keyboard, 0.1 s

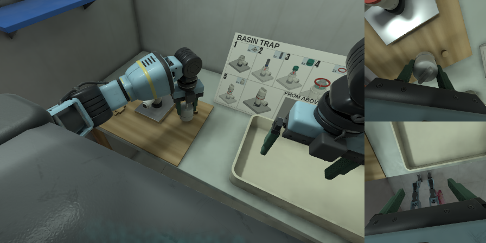R 228 320 170, 0 100 0, 90 0 -44, 110. L 17 509 490, 0 100 1, 95 0 32, 53. Base. Head 26 50. Camera 1426, 0 76 64, 100 0 0

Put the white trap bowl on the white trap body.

L> a5 r19 w4 e1 x10
